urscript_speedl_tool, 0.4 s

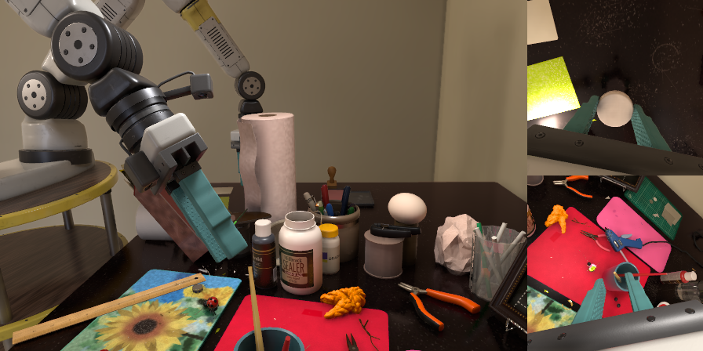R -51 188 386, 51 82 -25, 41 -49 -77, 34. L -41 301 1013, -1 100 0, 91 1 -42, 54. Camera 376, -1 27 96, 100 5 0

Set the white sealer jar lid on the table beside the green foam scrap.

speedl(in_tool([0.000, 0.000, 0.000, 0.00, 0.00, 0.00]), a=5) # right
rq_move(177) # right
speedl(in_tool([0.002, 0.007, 0.131, 0.00, 0.00, 0.07]), a=5) # left
rq_move(151) # left
